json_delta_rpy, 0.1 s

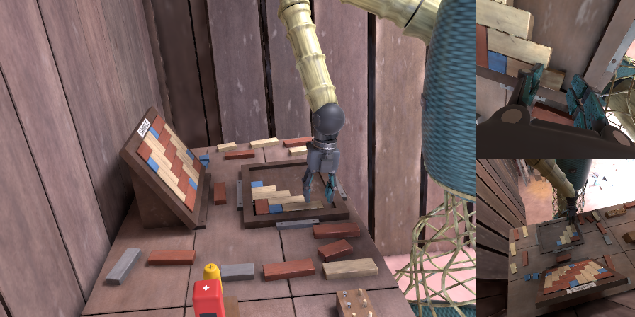R 458 -12 61, 13 3 -99, -96 -24 -13, 54. Base. Camera 408 970 642, 25 -87 -42, -97 -23 -10

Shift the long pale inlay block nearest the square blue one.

{"arm": {"position": {"x": 1.6, "y": 0.1, "z": -2.2}}}
